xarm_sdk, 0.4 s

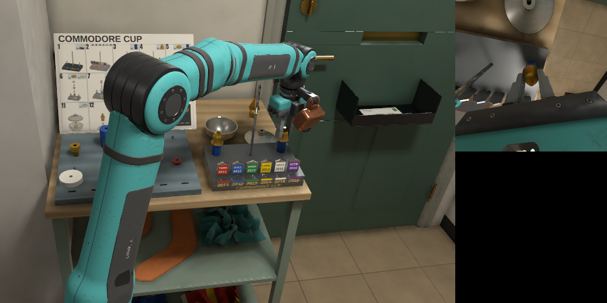R 659 -405 883, 1 0 -100, 62 -79 1, 25. Camera -502 -244 1590, 82 0 -57, 5 -100 8
arm.set_servo_cartesian([658.6, -404.7, 882.9, 179.7, -0.2, 38.2])
arm.set_gripper_position(196)

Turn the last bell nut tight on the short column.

arm.set_servo_cartesian([658.2, -404.4, 883.2, 180.3, -0.1, -10.0])
arm.set_gripper_position(150)
